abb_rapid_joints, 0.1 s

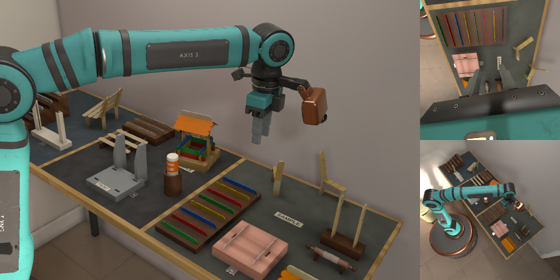R joints 26 3 87 0 90 48, 628 -278 246, 0 0 -100, 96 27 0, 40. Camera -119 -835 735, 63 61 -48, 71 -70 4
MoveAbsJ [26.2,3.4,86.9,0.1,89.7,48.1], vmax, fine, tool0;
g_MoveTo 39.8;

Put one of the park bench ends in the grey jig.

MoveAbsJ [25.1,6.0,86.3,0.2,87.8,66.7], vmax, fine, tool0;
